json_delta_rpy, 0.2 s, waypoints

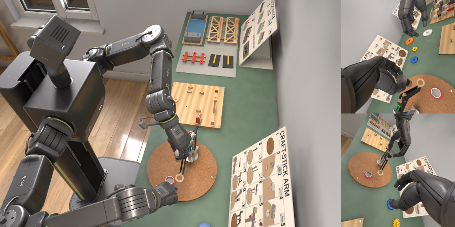R 483 -306 226, 0 0 -100, 56 83 0, 31, tips 13 17 104, 20 61 105, 5 60 105, -8 34 56, -18 33 50. L 495 -131 221, 0 1 -100, -78 62 0, 20, tips 13 -23 105, 20 -56 105, 5 -55 105, -9 -35 47, -18 -34 43. Base. Camera 604 -599 1014, -16 62 -77, 98 20 -5

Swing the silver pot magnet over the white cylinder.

{"right": {"position": {"x": 0.2, "y": 0.1, "z": 0.1}, "grip": 0.39, "thumb": {"thumb_x": 0.0, "thumb_y": 0.1, "thumb_z": 0.0}, "index": {"index_x": 0.2, "index_y": 0.4, "index_z": 0.3}, "ring": {"ring_x": 0.0, "ring_y": 0.4, "ring_z": -0.7}, "little": {"little_x": 0.2, "little_y": 0.0, "little_z": -0.6}}, "left": {"position": {"x": 10.7, "y": -25.4, "z": -46.9}, "rotation": {"roll": -0.5, "pitch": -0.6, "yaw": -0.3}, "grip": 0.06, "thumb": {"thumb_x": 1.5, "thumb_y": -18.5, "thumb_z": -5.9}, "index": {"index_x": -1.2, "index_y": 7.9, "index_z": -1.9}, "middle": {"middle_x": -0.6, "middle_y": 9.9, "middle_z": -3.9}, "ring": {"ring_x": -0.2, "ring_y": -0.1, "ring_z": -0.3}, "little": {"little_x": 0.4, "little_y": 0.0, "little_z": 0.0}}, "base": {"forward": 0.0, "left": -0.1, "turn_left": 0.0}}
